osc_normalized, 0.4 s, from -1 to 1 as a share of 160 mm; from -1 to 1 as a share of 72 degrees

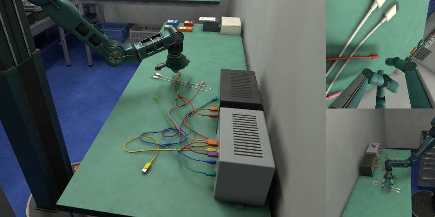R 511 349 898, 4 75 -66, 3 66 75, 33, tips 0 30 107, 19 11 152, -19 11 152. Base. Camera 660 -893 1488, -15 82 -56, 98 18 -1

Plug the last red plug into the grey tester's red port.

[-0.006, 0.011, -0.030, -0.001, 0.001, 0.002, 0.56, 0.000, 0.000, 0.000, 0.000, 0.000, 0.000, 0.000, 0.000, 0.000, 0.000, 0.000, 0.000]
